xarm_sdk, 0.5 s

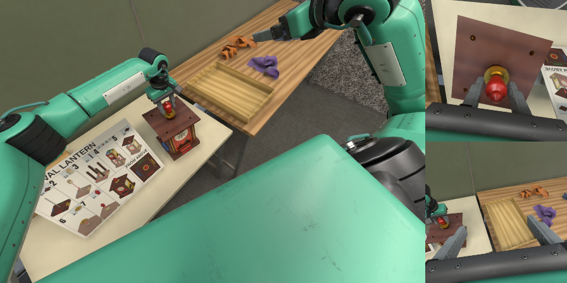R 470 -400 593, 85 0 -53, 14 -97 22, 110. L 654 -103 268, 1 0 -100, -28 96 0, 44. Base. Camera 117 -35 800, 47 -25 -84, -46 -89 0
right.set_servo_cartesian([469.6, -400.0, 593.3, 157.9, -54.9, 26.7])
right.set_gripper_position(850)
left.set_servo_cartesian([653.6, -102.9, 268.1, -179.9, 0.7, -163.5])
left.set_gripper_position(342)
base.move(0.0, 0.0, 0.0)

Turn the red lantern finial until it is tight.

right.set_servo_cartesian([469.4, -399.9, 593.3, 157.9, -54.9, 26.7])
left.set_servo_cartesian([653.6, -102.9, 268.7, -179.0, 0.3, -100.8])
base.move(-0.2, 0.1, 0.0)
